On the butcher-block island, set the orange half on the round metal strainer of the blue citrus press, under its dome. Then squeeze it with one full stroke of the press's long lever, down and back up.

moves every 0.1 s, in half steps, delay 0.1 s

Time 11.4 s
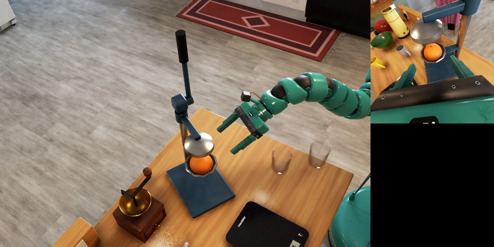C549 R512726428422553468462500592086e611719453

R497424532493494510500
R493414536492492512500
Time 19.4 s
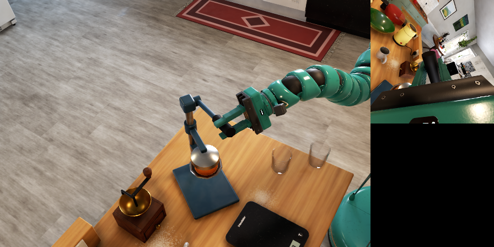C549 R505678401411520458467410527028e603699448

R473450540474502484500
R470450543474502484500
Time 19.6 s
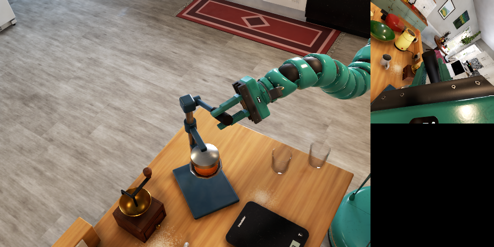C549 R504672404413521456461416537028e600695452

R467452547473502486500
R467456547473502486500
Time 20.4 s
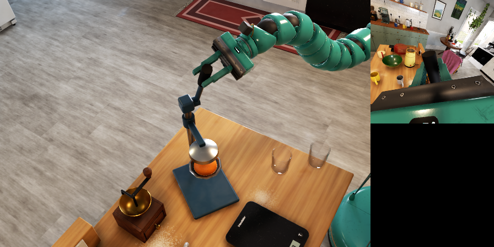C549 R495652422417518447445455570028e585679472

R466478557475500486500
R466480559473500486500
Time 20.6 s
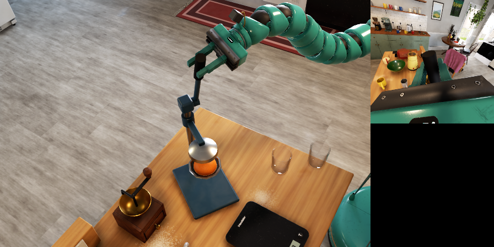C549 R491650428418517445442466575028e582677479

R466484557473500486500
R469488553475500486500
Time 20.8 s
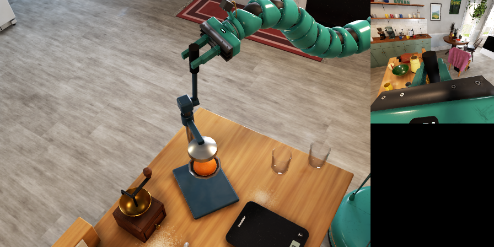C549 R488648434420516443441480578028e579674485

R472490552478500489500
R477492543483500493500
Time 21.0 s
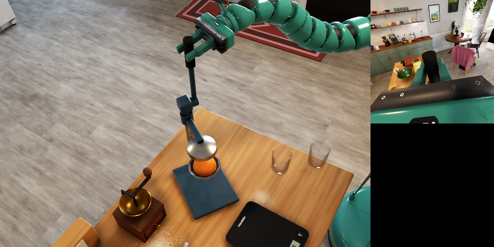C549 R486647438420515442440489579028e577673491

R483494530489500495500
R490494518496500499500
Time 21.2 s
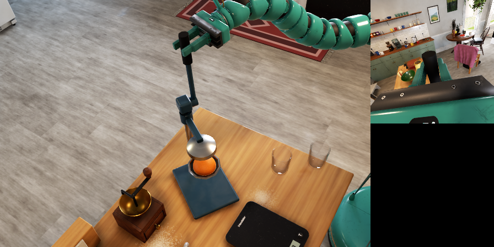C549 R483647443421513440439499579028e576672495

hold
R494494513
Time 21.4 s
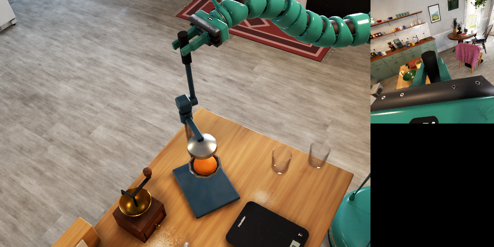C549 R483647443422513438438502579028e576671497

hold
R502498499500500500500
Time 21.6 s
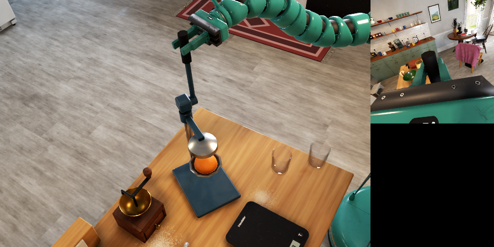C549 R483647444422513439438502579028e576671498

R503498497
hold
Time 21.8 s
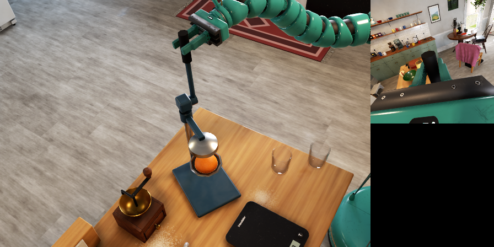C549 R483647444422513439438502579028e576671498

hold
R499498498
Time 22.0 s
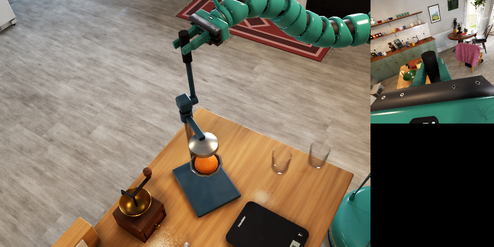C549 R483647444422513439438502579027e576671498

R503498497
hold
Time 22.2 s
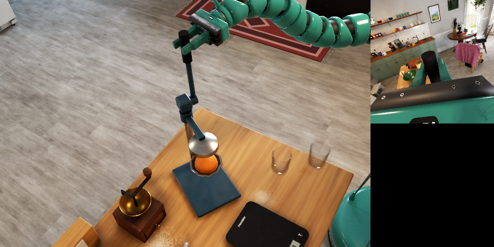C549 R483647445422513439438502579027e576671498

hold
hold
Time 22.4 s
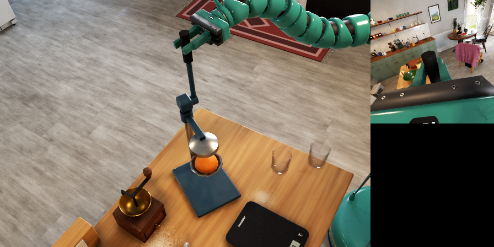C549 R484647445422513439438502579027e576672498

R500498494500500500527
hold
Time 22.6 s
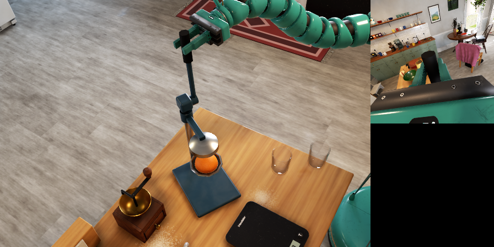C549 R484647445422513439438502579027e576672498

hold
hold
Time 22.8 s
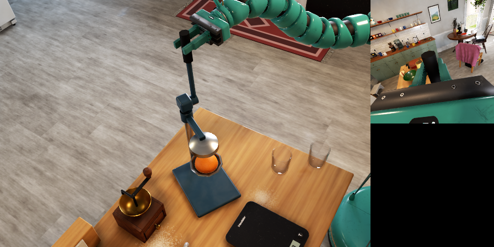C549 R484647445422513439438502579027e576672497

hold
hold
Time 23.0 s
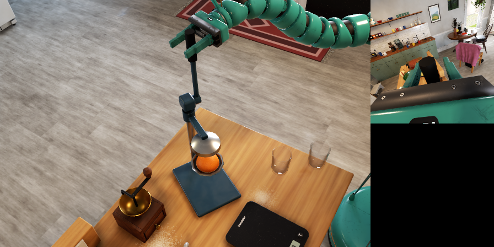C549 R483647444422513438438502579054e576672497

R507494504499500502514
R514490517501502502500
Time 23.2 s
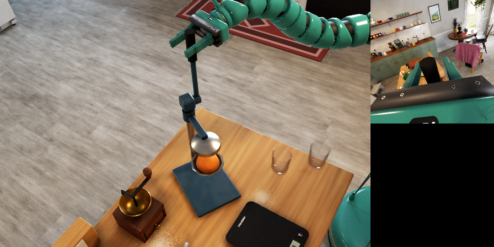C549 R483647444422513438438502579065e576672497

R524486530501504502527
R546482541
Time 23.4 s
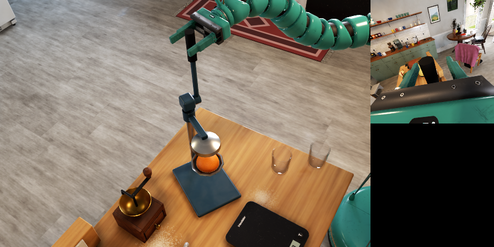C549 R484646446422513439439501579068e576673498

R563482548499500502520
R559484541
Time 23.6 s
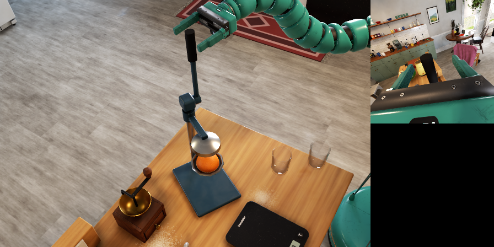C549 R490644452421512440440501580106e578676499

R542488527
R524496511
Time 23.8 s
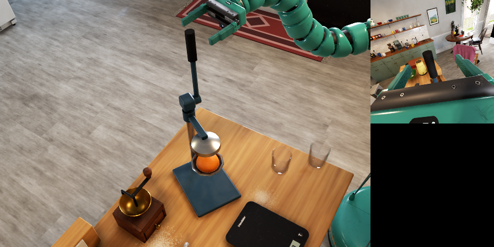C549 R496643456421512440440501580110e580679501

hold
R503496497
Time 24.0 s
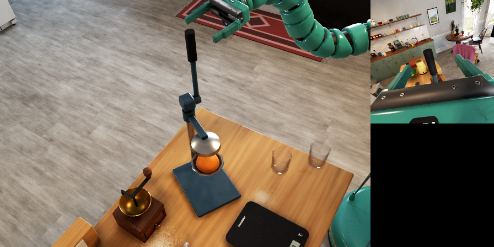C549 R498643458421512440440501580110e581680502

hold
hold
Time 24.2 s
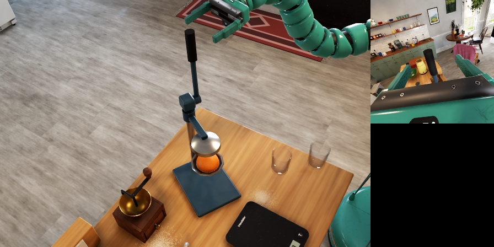C549 R498642457421512440439501580110e581679502

hold
hold
